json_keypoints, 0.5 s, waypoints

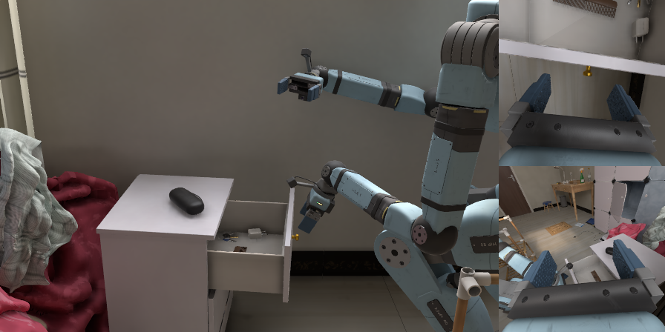R 634 166 513, -23 97 -7, 97 23 9, 94. L 491 266 155, 35 27 -90, 60 -80 -1, 94. Camera -443 1476 916, 65 -67 -36, -72 -70 1
{"right": {"points": [661.7, 49.4, 521.1, 579.1, 152.6, 507.9, 689.5, 179.2, 517.6]}, "left": {"points": [449.1, 234.0, 262.9, 525.0, 220.5, 154.7, 456.9, 312.0, 155.6]}}

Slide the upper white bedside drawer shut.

{"right": {"points": [661.6, 49.3, 521.2, 579.0, 152.5, 508.0, 689.5, 179.1, 517.8]}, "left": {"points": [504.8, 278.0, 234.2, 580.8, 264.8, 126.1, 512.3, 355.9, 126.9]}}
